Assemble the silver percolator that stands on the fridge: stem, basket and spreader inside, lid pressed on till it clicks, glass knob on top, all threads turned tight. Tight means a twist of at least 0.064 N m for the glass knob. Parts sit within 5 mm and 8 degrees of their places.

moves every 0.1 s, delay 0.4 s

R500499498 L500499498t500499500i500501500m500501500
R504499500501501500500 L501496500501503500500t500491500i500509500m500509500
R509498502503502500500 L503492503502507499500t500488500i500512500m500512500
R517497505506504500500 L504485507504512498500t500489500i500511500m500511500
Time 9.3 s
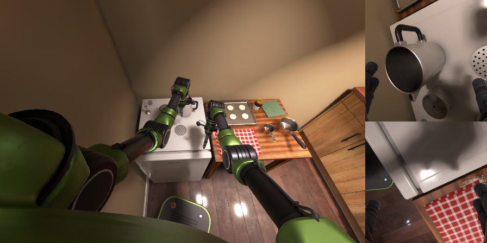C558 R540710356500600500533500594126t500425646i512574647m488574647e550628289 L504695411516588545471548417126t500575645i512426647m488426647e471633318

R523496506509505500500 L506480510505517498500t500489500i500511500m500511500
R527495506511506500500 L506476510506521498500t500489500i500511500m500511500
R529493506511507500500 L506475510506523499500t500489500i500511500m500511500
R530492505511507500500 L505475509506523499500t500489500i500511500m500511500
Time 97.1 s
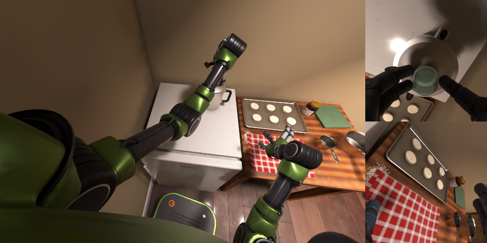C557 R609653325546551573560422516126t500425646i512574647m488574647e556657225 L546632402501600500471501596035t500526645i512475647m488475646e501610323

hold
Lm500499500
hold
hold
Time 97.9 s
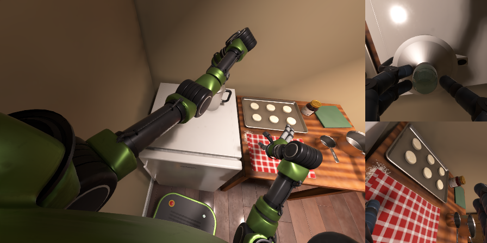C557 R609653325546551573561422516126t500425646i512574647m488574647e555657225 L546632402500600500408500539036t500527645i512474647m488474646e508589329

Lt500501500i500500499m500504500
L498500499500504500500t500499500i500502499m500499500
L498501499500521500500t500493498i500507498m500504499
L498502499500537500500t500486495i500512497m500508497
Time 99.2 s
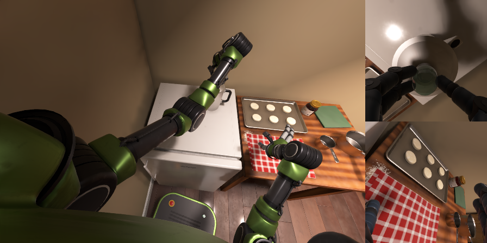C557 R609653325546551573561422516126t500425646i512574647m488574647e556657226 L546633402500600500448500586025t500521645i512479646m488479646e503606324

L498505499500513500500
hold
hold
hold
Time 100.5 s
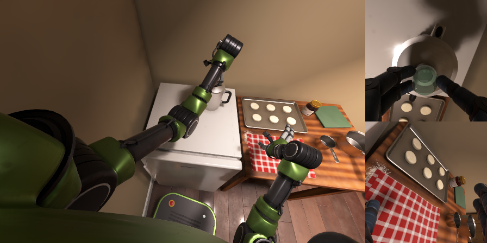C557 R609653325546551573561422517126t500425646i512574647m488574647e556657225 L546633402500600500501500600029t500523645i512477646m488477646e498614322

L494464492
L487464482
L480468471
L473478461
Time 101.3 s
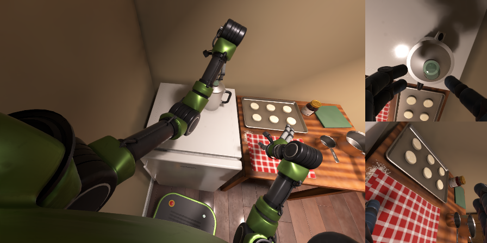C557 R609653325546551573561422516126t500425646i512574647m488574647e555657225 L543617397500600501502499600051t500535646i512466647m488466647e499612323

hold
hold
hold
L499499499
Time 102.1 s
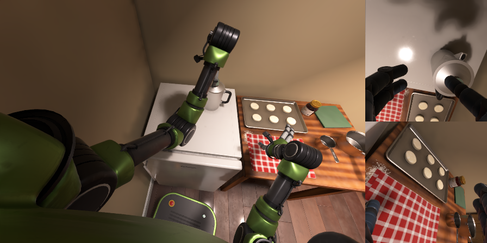C557 R609653325546551573561422517126t500425646i512574647m488574647e556657225 L532614381499600500502500600051t500535646i512466647m488466647e496621317

hold
hold
hold
hold
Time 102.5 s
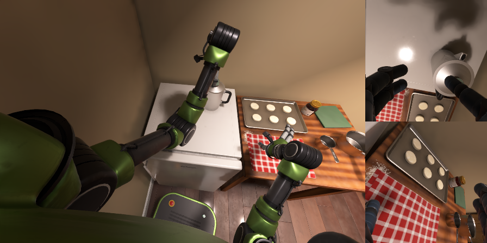C557 R609653325546551573560422516126t500425646i512574647m488574647e556657225 L532614381499600500502500600051t500535646i512466647m488466647e496621317

hold
hold
hold
hold
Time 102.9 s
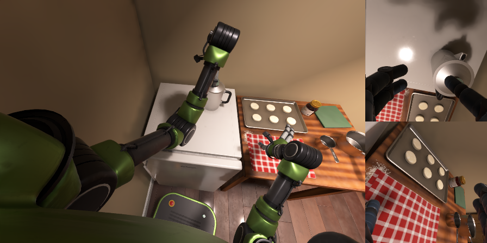C557 R609653325546551573561422516126t500425646i512574647m488574647e556657225 L532614381499600500502500600051t500535646i512466647m488466647e496621317

done
